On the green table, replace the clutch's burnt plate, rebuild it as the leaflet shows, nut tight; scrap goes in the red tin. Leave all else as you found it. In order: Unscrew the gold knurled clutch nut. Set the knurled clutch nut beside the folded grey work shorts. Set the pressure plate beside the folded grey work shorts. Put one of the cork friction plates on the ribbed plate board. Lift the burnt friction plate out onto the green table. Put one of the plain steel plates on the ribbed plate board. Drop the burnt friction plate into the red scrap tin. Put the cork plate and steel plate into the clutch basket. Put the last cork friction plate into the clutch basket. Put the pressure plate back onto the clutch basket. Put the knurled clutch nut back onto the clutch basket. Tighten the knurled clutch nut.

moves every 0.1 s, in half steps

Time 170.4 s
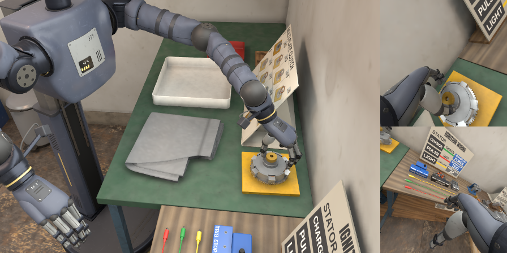C541 R423663359500600500588500452096t515488623i521606624m504606625r487607622l472604602e356557399 L556692433500600500414500552063t516496624i523418626m506417625r490460566l478460560e504635520

Lt495494500
Lt496493500
Lt497492499
Lt497491499
Lt497490499
L511498506t498490500
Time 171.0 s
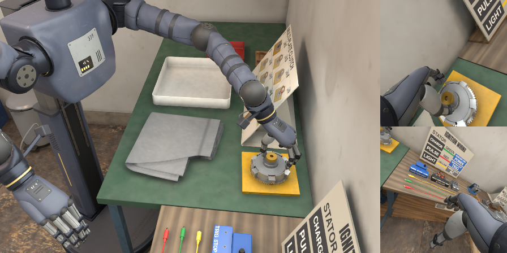C541 R423663359500600500588500452096t515488623i521606624m504606625r487607622l472604602e356557399 L556692433500600501414500552061t514494624i523418626m506417625r490460566l478460560e504635520

L522498515500498500500t498489500
L531500512t498488500
L535500505498498499500t498487500
L529498490498498499500t501487500
L520498478500498500500t504490500
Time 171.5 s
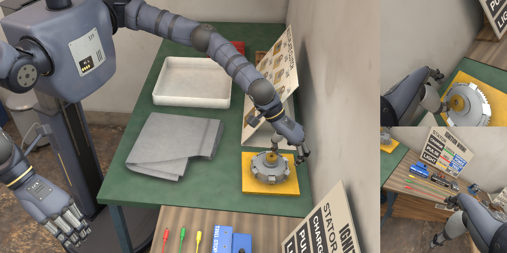C541 R424663360500600500588500452096t515488623i521606624m504606625r487607622l472604602e356557399 L563692435500600500413500550051t510484624i523418626m506417625r490460566l478460560e503635518

L508500471500498500500
L496500469t505499500
L487500472500498500500t505503500
L480500474500496500500t506506501
L471500482t506509501
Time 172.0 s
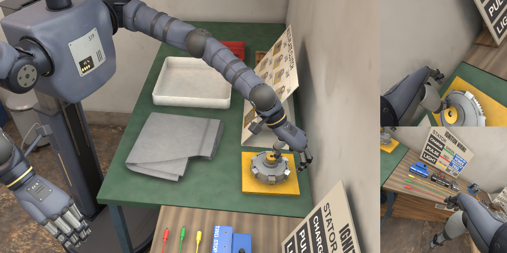C541 R424663359500600500588500452096t515488623i521606624m504606625r487607622l472604602e356557399 L562692428500600500412500548045t514478623i523418626m506417625r490460566l478460560e499635509

L466502491t506512501
L471502508500498500500t503514501
L478502521500496500500t500513500
L489502530t498508500
L500502533500498500500t497505500e518498535
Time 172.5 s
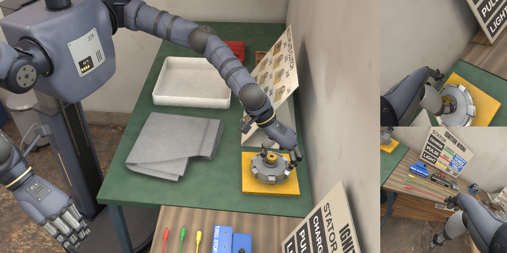C541 R423663359500600500588500452096t515488623i521606624m504606625r487607622l472604602e356557399 L556693431500600500411500546061t520494624i523418626m506417625r490460566l478460560e502635516

L510500529500498500500t495502500e513494528
L519498525500498500500t495498500e509494517
L526500516t495495500
L532500508500498500500t495493500
L529500495500498500500t496490500
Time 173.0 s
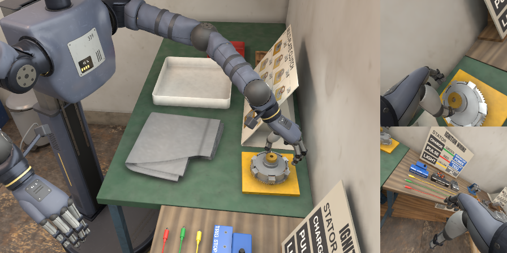C541 R423663359500600500588500452096t515488623i521606624m504606625r487607622l472604602e356557399 L562693436500600501410500544065t512497624i523418626m506417625r490460566l478460560e504635519

L524500483500498500500t499488500
L512500472500498500500t502490500
L502498466t505491501
L489498466497498500500t507494501
L476498469497496500500t509498501
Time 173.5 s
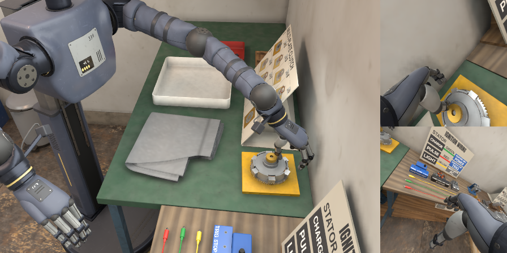C541 R424663359500600500588500452096t515488623i521606624m504606625r487607622l472604602e356557399 L564692431500600500410500543048t509480624i523418626m506417625r490460566l478460560e499634510

L470500476500496500500t509503501
L466502488t509509501
L469504504500498500500t505512501
L476504517500496500500t501513500
L489502527t498510500
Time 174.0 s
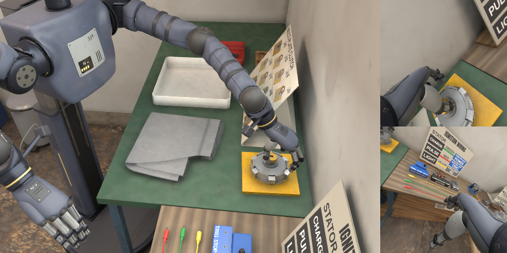C541 R423663359500600500588500452096t515488623i521606624m504606625r487607622l472604602e356557399 L557693430500600500408500540056t521489624i523418626m506417625r490460566l478460560e501635513

L498500532500498500500t497507500
L508500532500498500500t495504500
L517500526t494500500
L525500520500498500500t494496500
L530498511t494493500
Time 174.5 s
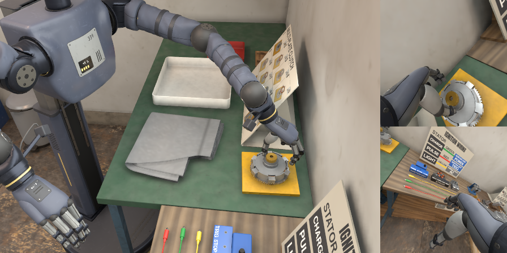C541 R423663359500600500588500452096t515488623i521606624m504606625r487607622l472604602e356557399 L560693437500600500408500538066t516499624i523418626m506417625r490460566l478460560e504635519

L531498496500498500500t495490500
L526498483500498500500t498489500
L517498472500498500500t501488500
L503498467t504490500
L492498465498498499500t507492500
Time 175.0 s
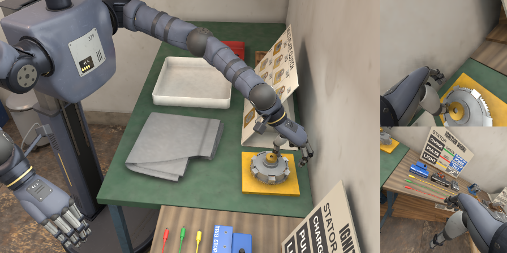C541 R424663359500600500588500452096t515488623i521606624m504606625r487607622l472604602e356557399 L565693433500600501407499537052t507485623i523418626m506417625r490460566l478460560e500635511

L480498467498496499500t509497501
L471500472t510502501
L465502483499498502500t510508502e503494502
L467502500499498502500t507513502
L475502516500496500500t503514501
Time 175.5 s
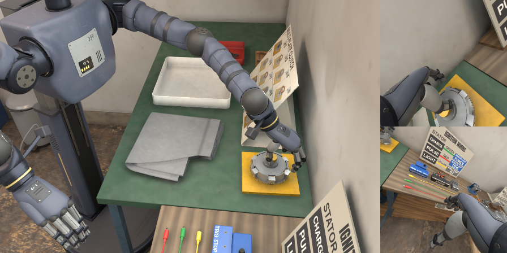C541 R423663359500600500588500452096t515488623i521606624m504606625r487607622l472604602e356557399 L558693429500600500406500534053t521485625i523418626m506417625r490460566l478460560e500634509

L487500526t500510500
L496500530500498500500t497507500
L500500523t495504500
L501500511t494500500
Lt494497500
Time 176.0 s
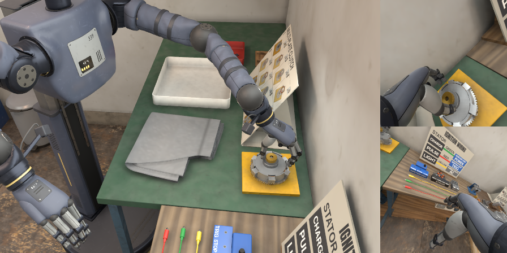C541 R423663359500600500588500452096t515488623i521606624m504606625r487607622l472604602e356557399 L557693434500600500406500533063t518496625i523418626m506417625r490460566l478460560e503634517

Lt495495500
Lt495494500
L507500508t496493499
L515500517t496492499
L526500518t496491499
L531498512t497490500
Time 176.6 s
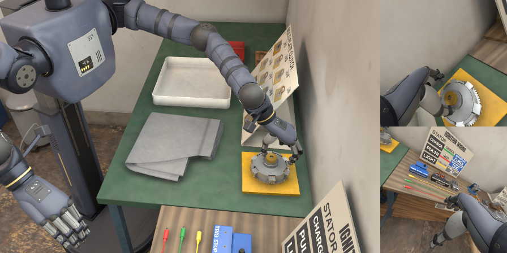C541 R423663359500600500588500452096t515488623i521606624m504606625r487607622l472604602e356557399 L559693437500600501406500533063t513496624i523418626m506417625r490460566l478460560e504634519

L531498496t499488500
L526500483t502489500
L514500473t504493500
L502500468t505498501
L492498468t506501501
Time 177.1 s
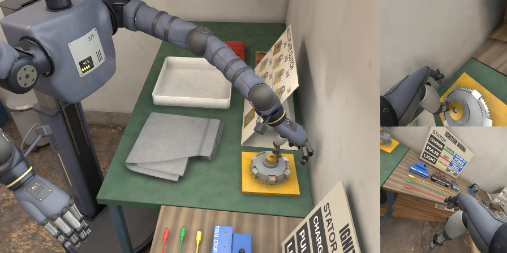C541 R424663359500600500588500452096t515488623i521606624m504606625r487607622l472604602e356557399 L565693434500600501406500533049t510482623i523418626m506417625r490460566l478460560e500634510

L482500468t507504501
L473500476t508508501
L466502485t507511501
L469504501t504514501
L475504516t500514500
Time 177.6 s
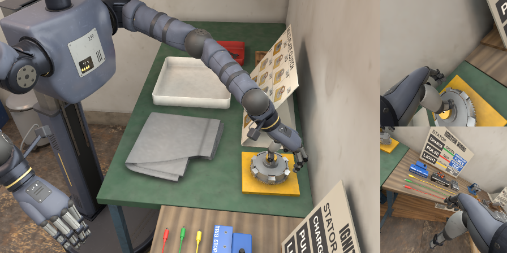C541 R423663359500600500588500452096t515488623i521606624m504606625r487607622l472604602e356557399 L559693429500600501406500533054t519486625i523418626m506417625r490460566l478460560e499635509

L486500527t498508500
L494500531t497504500
L500500523t496501500e514494527
Lt495498500
Lt496496500
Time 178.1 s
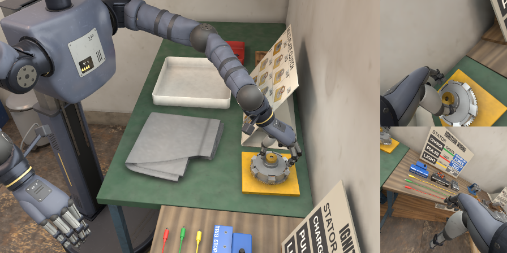C541 R423663359500600500588500452096t515488623i521606624m504606625r487607622l472604602e356557399 L557693434500600500406500533063t517496624i523418626m506417625r490460566l478460560e503634517

Lt496495500
Lt497494500
L500500503500496500500t497493500
L500500503500492500500t497492500
L499500502500488500500t497491499
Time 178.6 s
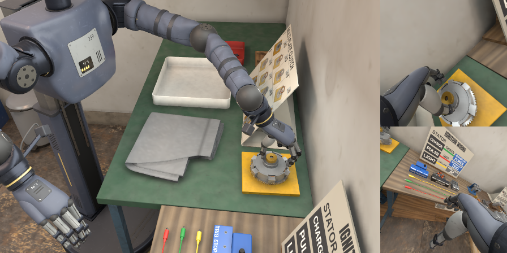C541 R423663359500600500588500452096t515488623i521606624m504606625r487607622l472604602e356557399 L557693434500600500405500530061t515494624i523418626m506417625r490460566l478460560e503634517

L499498502500484500500t497491499
L498498503500482500500t498491499
L499498504500482500500t500492500
L499498502500482500500
L497498500500482500500t501493500
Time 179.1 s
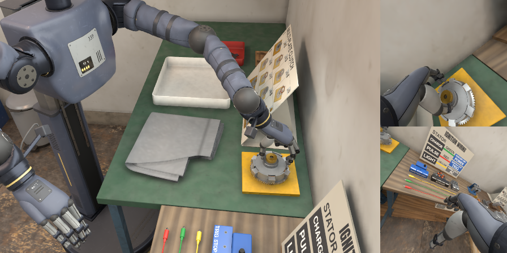C541 R424663359500600500588500452096t515488623i521606624m504606625r487607622l472604602e356557399 L556693435500600500401500515057t513489624i523418626m506417625r490460566l478460560e502634514

L497498500500480500500
L496498502500480500500t503495500
L494500501500482500500
L496500499500482500500t503497500
L496500502500480500500t503498500
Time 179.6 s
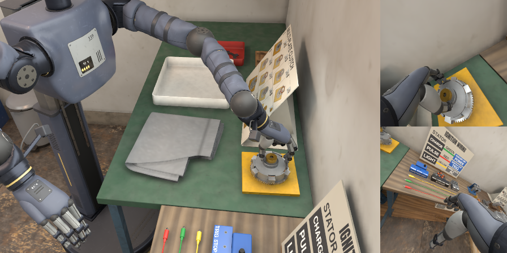C541 R424663359500600500588500452096t515488623i521606624m504606625r487607622l472604602e356557399 L554693435500600500400500498053t515485624i523418626m506417625r490460566l478460560e500634510

L494500501500480500500t502500500
L494500501500482500500t500503500
L495500503500482500500t499504500
L495500503500482500500t499504500
L495500503500480500500
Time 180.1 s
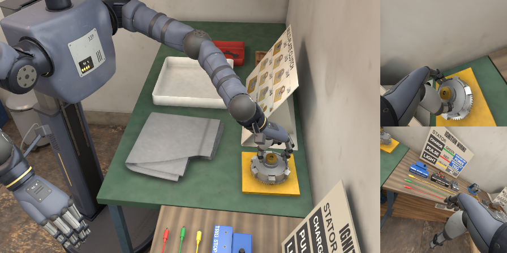C541 R424663359500600500588500452096t515488623i521606624m504606625r487607622l472604602e356557399 L553693436500600500402500481056t515488624i523418626m506417625r490460566l478460560e497635506

L494500501500480500500
L494500501502482501500
L496500502502486501500
L497500500500488500500
L499500502
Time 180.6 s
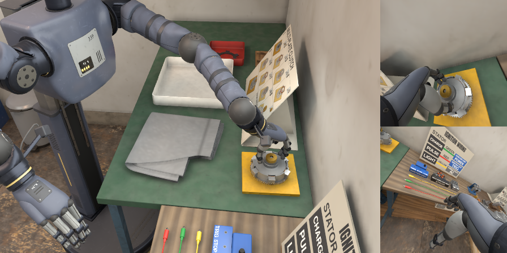C541 R424663359500600500588500452096t515488623i521606624m504606625r487607622l472604602e356557399 L552693436499600500406499466057t515489624i523418626m506417625r490460566l478460560e494634500

hold
L500500503500498500500
Lt500498500i500501500m500502500
Lt500494500i500505500m500505500
hold
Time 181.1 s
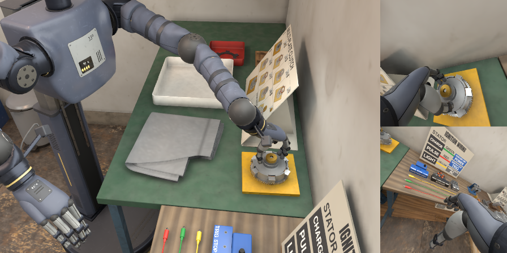C541 R424663359500600500588500452096t515488623i521606624m504606625r487607622l472604602e356557399 L552693436499600500407499464053t515487624i523419626m506420625r490460566l478460560e493634500

Lt500495500i500505500m500505500
Lt500496500i500506500m500505500
Lt500496500m500505500
Li500506500m500505500
Lt499497500i500506500m500505500
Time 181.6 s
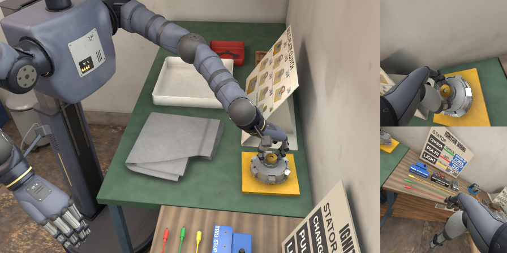C541 R424663359500600500588500452096t515488623i521606624m504606625r487607622l472604602e356557399 L552693436499600500407499464037t516480624i523428626m506428625r490460566l478460560e493634500

Lt499496500i500506500m500505500
Lt500496500i500501500m500505500
Lt500496500m500505500
Lt500496500m501500500
Lt500499500
Lt501492498i500507498m500506498r500500499l501500499
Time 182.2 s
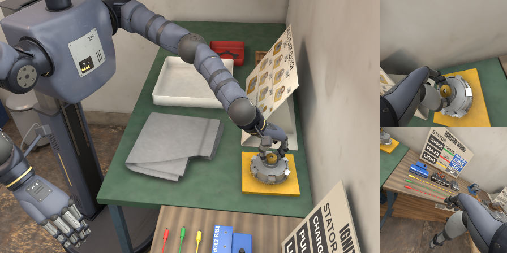C541 R424663359500600500588500452096t515488623i521606624m504606625r487607622l472604602e356557399 L552693436499600500407500464027t515474624i524432625m506432626r490460565l479460559e493634500

Lt502480494i499514496m499513495r500500497l501500498
Lt503474491i498516495m499516493l501500497
L498498499500502500500t502478493i498512497m499513495r500500497
L498498499500526500500i498512497r500500497l500500498e524494534
L500498500500562500500r500500497l500500498
L500498500500586500500t502475492i498514496m500514495r500500497l500500498
L500498500500596500500t502479493i498513496m501512495r500499497l501499498e545498594
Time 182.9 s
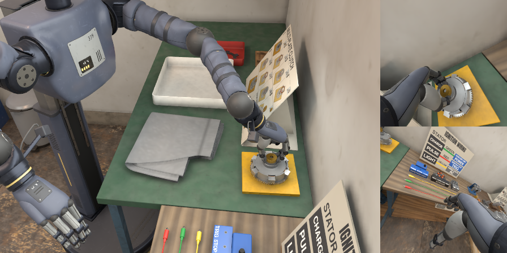C541 R424663359500600500588500452096t515488623i521606624m504606625r487607622l472604602e356557399 L552693436500600501400500502025t516473624i524433625m505434625r490460560l479460555e501634513

L498498499499600502500l500499498
L498498499499600502500t501477492m500513495r500499498l500499498
L498498499497594500500t500478493i498512497m500512496r500499498l500500498e517498549
L498498499498584499500l500499498
L498498499498574499500r499499499
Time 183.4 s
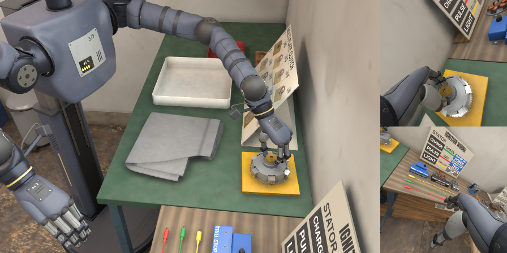C541 R424663359500600500588500452096t515488623i521606624m504606625r487607622l472604602e356557399 L552693436500600501436499577025t516474624i523433625m506434625r490458557l478459551e507634529

L498498499498550499500
Lt500475492i499514496m500513495r500499499
Lt500471490i499516495m500514494
Lt500468488i498517495m500515493
Lt499473490i498514495m500513494
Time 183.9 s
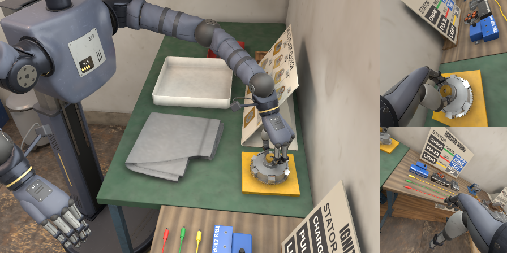C541 R424663359500600500588500452096t515488623i521606624m504606625r487607622l472604602e356557399 L552693436501600500455500589025t517474624i524433625m505435625r490457556l478458551e507636529

Lt499488497i499506499m500506498
Lt500501500i500499500m500499500
Lt500502500i500498500m500498500
Lt500503500i500497500m500497500
Lt500503500i500496500m500496500
Lt499507500i500493500m500491500r500501504l500501503
Lt499505500m501492500
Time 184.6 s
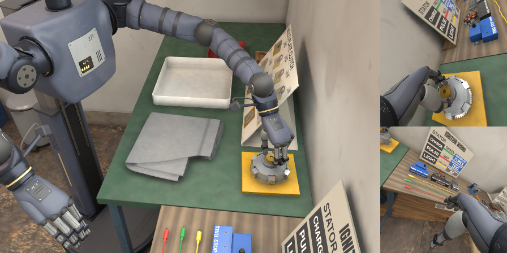C541 R423663359500600500588500452096t515488623i521606624m504606625r487607622l472604602e356557399 L552693436501600500455500589037t517480624i524427626m505428626r490458557l478459551e507636529

Lt499503500m501496500r500502507l501502506
hold
L500500500500498500500t499500500r500500503l500500503
L499500502502476501500r500500502l500500502e499506502
L499500502502446501500r500500502
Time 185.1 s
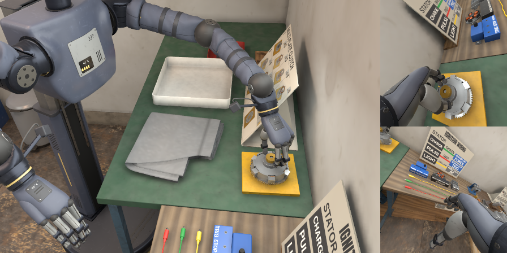C541 R424663359500600500588500452096t515488623i521606624m504606625r487607622l472604602e356557399 L552693436500600500449500586044t516483624i524424625m506424626r490459564l478460558e507636529

L500500500500424500500e496502489
L498500499500412500500r500500501l500500501
L498500499500404500500
L501500498500400500500
L501500498501402498500
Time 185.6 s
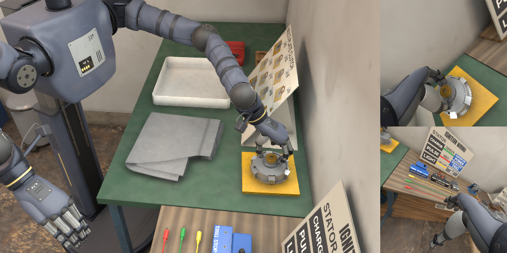C541 R424663359500600500588500452096t515488623i521606624m504606625r487607622l472604602e356557399 L552693436499600500403499523044t515483624i524424625m506424626r490460566l478460559e503637519

L500500500501408498500
L497500500503416500500
L497500500502444501500
L497500500502476501500
hold
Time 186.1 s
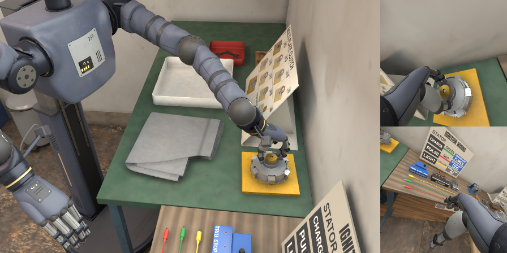C541 R423663359500600500588500452096t515488623i521606624m504606625r487607622l472604602e356557399 L552693436499600500407499464044t515483624i524424625m506424626r490460566l478460559e493636500

Lt500498500i500503500m500503500
Lt500495500i500505500m500505500
Li500505500m500505500
Lt500496500i500505500m500506500
Lt500496500i500505500m500506500
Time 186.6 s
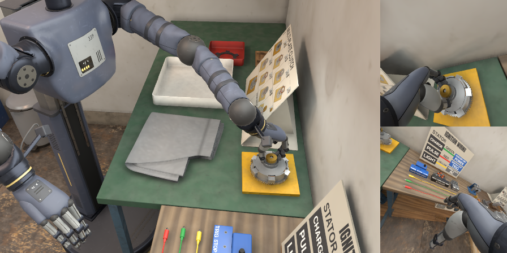C541 R424663359500600500588500452096t515488623i521606624m504606625r487607622l472604602e356557399 L552693436499600500407499464033t516478624i524430626m506430626r490460566l478460559e493636500

Li500506500m500501500
Lt499496500i500501500
Lt500497499i499503499m500504498
Lt501485496i498509497m500510496r500500499l501500499
Lt502473491i498516495m499516494r500500497l501500497
L499498502500502500500t503469488i498518494m499518493
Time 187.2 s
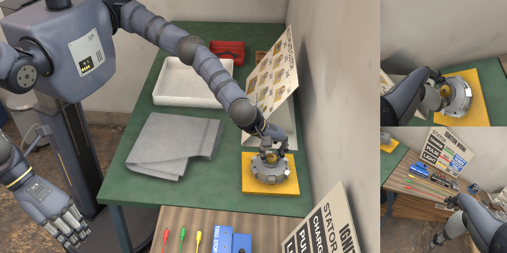C541 R424663359500600500588500452096t515488623i521606624m504606625r487607622l472604602e356557399 L552693436499600500407499464026t516474624i524433625m506432625r490460564l479460558e493636500

L499498502498528499500r500500497l500500497e532496543
L500498500498562499500t502469488r500500497
L499498502500586500500l500500498
L500498500500596500500r500500497l500499498
L498498499499598502500
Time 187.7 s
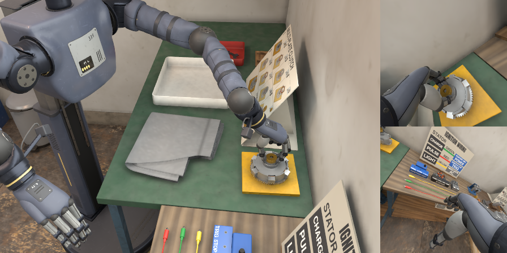C541 R424663360500600500588500452096t515488623i521606624m504606625r487607622l472604602e356557399 L552693436500600501402500520025t520474624i524433625m505434625r491460560l479460554e503637518

L497498498499600502500t497469488m500514494r499499497l500499498e524500570
L498498499500594500500
L498498499498586499500t494470488l500499498e508496532
L498498499497576500500t493470488r500499499
L497498498498550499500
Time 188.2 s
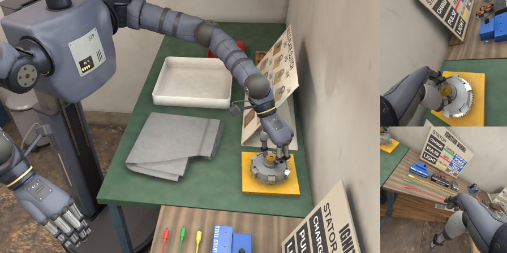C541 R424663359500600500588500452096t515488623i521606624m504606625r487607622l472604602e356557399 L553693437500600500446500584023t522473624i524433625m505436624r490459557l478458551e506637529

L495498496498522499500
L494498498500508500500t491469488m501512495r500498499
hold
hold
Lt493473490i498515496m501511496
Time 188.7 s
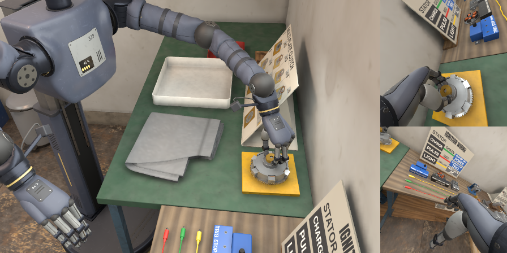C541 R424663359500600500588500452096t515488623i521606624m504606625r487607622l472604602e356557399 L552693436500600500454500589024t520473624i524433625m505435625r490457556l478458551e506637529

L497498498t496489497i499506498m501505498
Lt501500500i500499500m500499500
Lt500502500i500498500m500498500
Lt500502500i500497500m500497500
Lt500503500i500496500m500497500
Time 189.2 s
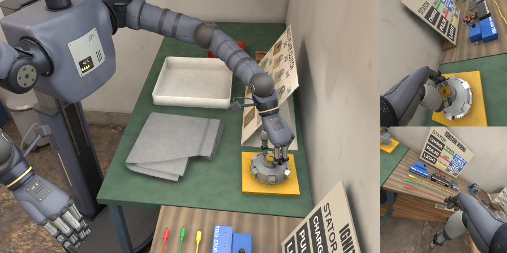C541 R423663359500600500588500452096t515488623i521606624m504606625r487607622l472604602e356557399 L552693436500600500455500589031t521477624i524430625m505432625r490457556l478458551e506637529

Lt498508500i500493500m500492500r500500503l501502502
L500500503t496507500m501492500r500502506l501503503
Lt496504500m501495500r500504505l500502505
Lt497500500r500502505
L500500500500498500500m501500500r500499503l500500503
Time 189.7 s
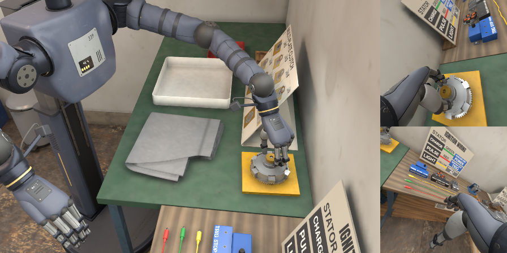C541 R424663359500600500588500452096t515488623i521606624m504606625r487607622l472604602e356557399 L552693436500600500455500589044t516483624i524424625m506424625r490460563l478461556e506637529

L500500500500472500500t499499500r500499503e499508502
L500500500500442500500r500500502l501500502e496520499
L499500502500422500500t499500500
L500500500500414500500r500501501l500500502
L501498498501412498500
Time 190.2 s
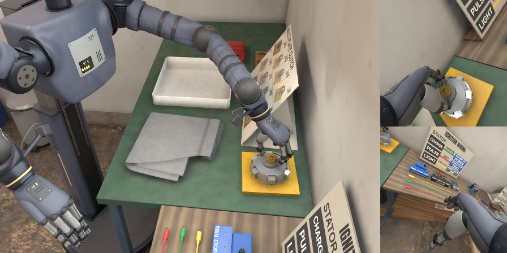C541 R424663359500600500588500452096t515488623i521606624m504606625r487607622l472604602e356557399 L552693436500600500413500549043t515483624i524424625m506424625r490460566l479461559e505640526

L500500500501412498500
L500500500501434498500
L500500500502468501500
hold
Lt500499500i500501500m500501500
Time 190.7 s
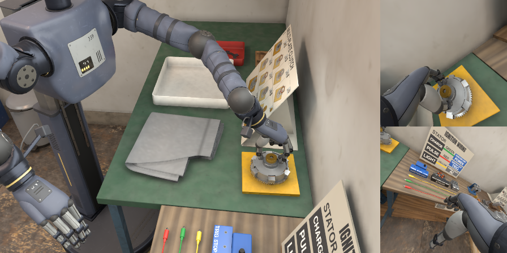C541 R424663359500600500588500452096t515488623i521606624m504606625r487607622l472604602e356557399 L552693436499600500401499512043t515483624i524424625m506424625r490460566l478461560e501640516

Lt500495500i500505500m500505500
hold
Lt500496500i500505500m500505500
Lt500496500i500505500m500505500
Lt500496500i500505500m500505500
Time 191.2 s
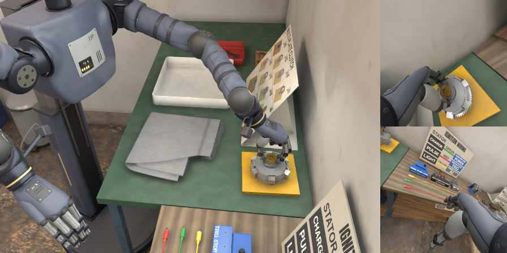C541 R424663359500600500588500452096t515488623i521606624m504606625r487607622l472604602e356557399 L552693436499600500401499513030t515477624i524431625m506431625r490460566l478461560e501640516

Lt500496500i500505500m500499500
Lt500499500i500501500m500501500
Lt501486496i499506498m500508497r500500499l501500498
Lt502475492i498512496m499513495r500500497
Lt502477493l501500497
L499498502500522500500i498512497m499512496r500500497
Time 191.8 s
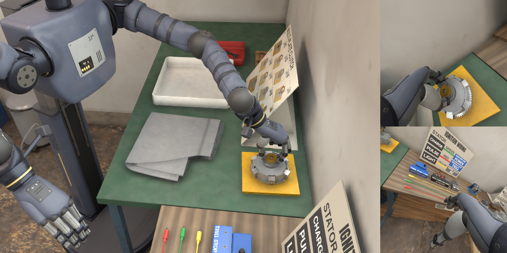C541 R424663359500600500588500452096t515488623i521606624m504606625r487607622l472604602e356557399 L552693436499600500401499514026t516474624i524433625m506432625r490460563l479461557e501640516

L499498502500558500500t501478493m500512496r500500497l501500497
L499500502500582500500t500476492i498513496m500512496r500500497
L500500500498588499500t499473490i498515495m500513495r500500497l500500498e517498552
L497498498497586500500t497470489i498518495m500513495r500500497l500500498
L495498496499582502500t494469488i498519494m501512495l500499498
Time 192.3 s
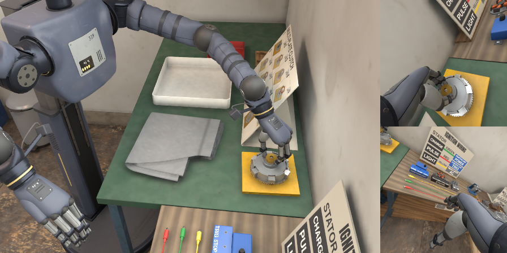C541 R424663360500600500588500452096t515488623i521606624m504606625r487607622l472604602e356557399 L553693437500600501435499576023t523472624i523432626m504436624r491460559l479461553e505640528

L495498493498568499500t491470488r499499498e502498504
L494498495498540499500t490471488i498520493l500499499e501496498
hold
Lt489470488r500499499l500499499
Lt488470488i499519494
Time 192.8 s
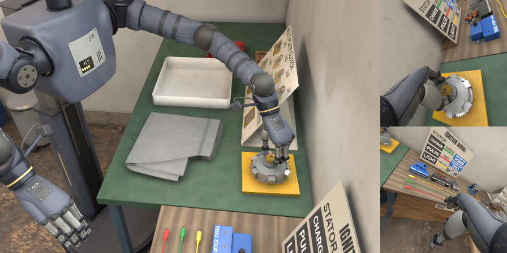C541 R424663359500600500588500452096t515488623i521606624m504606625r487607622l472604602e356557399 L553693437500600500454500589023t523472624i523432625m505436624r490459557l478459552e506640529

Lt493482494i499512497m501507497
Lt499497500i500502500m500501500r500501500l500501500
Lt500501500i499499500m500499500r500501501l500501501
Lt500502500i500497500m500497500
Lt499503500i500496500m500497500
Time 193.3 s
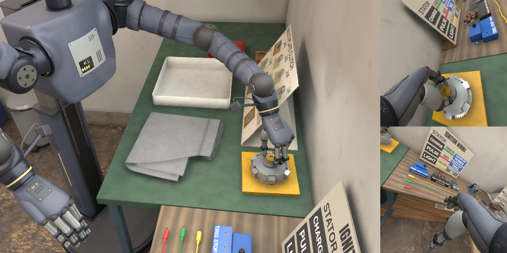C541 R424663359500600500588500452096t515488623i521606624m504606625r487607622l472604602e356557399 L552693436500600500455500589029t524475624i523430626m504433625r490460558l478460552e506640529

Lt499506500i500494500m500494500r500500501l501500501
Lt495512500i500490500m501486500r500500502l500500502
Lt494510500i500493500m502488500r500499505l501501505
Lt494506500m502493500r500500504
L502500501m501499500r500501503l500501504
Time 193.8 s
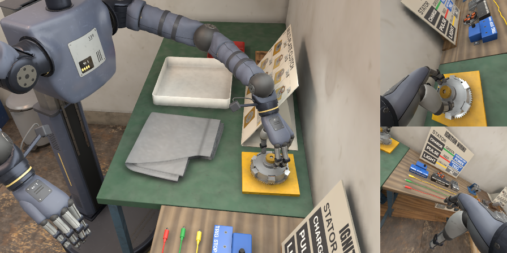C541 R424663359500600500588500452096t515488623i521606624m504606625r487607622l472604602e356557399 L552693436500600500455500589052t517487624i523420626m506419625r490460562l479461557e506640529

L502496501t498500500i501499500r500500502l500500502
L500484500r500500502l500500502
L500472500r500500502
L502462501t499500500r500500502
L499460502
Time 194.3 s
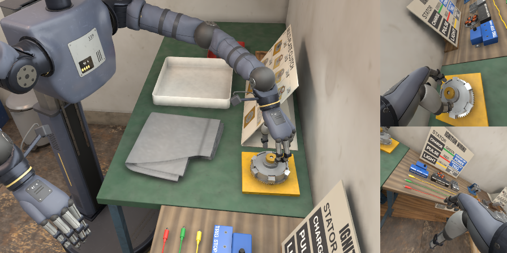C541 R424663359500600500588500452096t515488623i521606624m504606625r487607622l472604602e356557399 L552687436500600500455500589052t515487624i524420626m506420625r490460566l479461560e506638529

L496468502500496500500
L492476501500492500500t500507500i500494500m500493500
L486474502500486500500t500515500i500485500m500485500
L478466503500480500500t500522499i500478499m500478500
L469454506500472500500t500518499i500483499m500481500
